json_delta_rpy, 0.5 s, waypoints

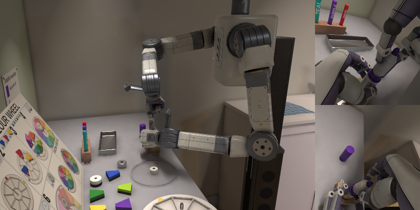R 409 4 151, 0 0 -100, -14 -99 0, 10, tips 16 30 124, 16 65 125, 7 45 63, -10 43 56, -22 42 51. L 409 9 78, -13 -89 -44, -99 15 0, 23, tips 16 -28 124, 24 -66 125, 5 -66 125, -10 -43 56, -22 -41 51. Camera 386 1118 568, 0 -95 -30, -100 0 0

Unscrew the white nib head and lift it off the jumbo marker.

{"right": {"position": {"x": -0.3, "y": 1.0, "z": 1.3}, "rotation": {"roll": 0.0, "pitch": 0.0, "yaw": -10.1}, "grip": 0.17, "thumb": {"thumb_x": 0.6, "thumb_y": -5.6, "thumb_z": 0.5}, "index": {"index_x": 0.3, "index_y": 5.5, "index_z": 0.3}, "middle": {"middle_x": 0.0, "middle_y": 0.0, "middle_z": -0.1}, "ring": {"ring_x": -0.1, "ring_y": 0.3, "ring_z": -0.3}, "little": {"little_x": 1.2, "little_y": -1.7, "little_z": 0.8}}, "left": {"position": {"x": -0.2, "y": 1.6, "z": -0.9}, "rotation": {"roll": 0.2, "pitch": -0.4, "yaw": 0.0}, "grip": 0.09, "thumb": {"thumb_x": 4.6, "thumb_y": -40.7, "thumb_z": -20.8}, "index": {"index_x": -3.3, "index_y": 21.3, "index_z": -8.1}, "middle": {"middle_x": -0.3, "middle_y": 21.0, "middle_z": -9.1}, "ring": {"ring_x": -0.3, "ring_y": 0.5, "ring_z": -0.5}, "little": {"little_x": 1.0, "little_y": 1.7, "little_z": 1.8}}}
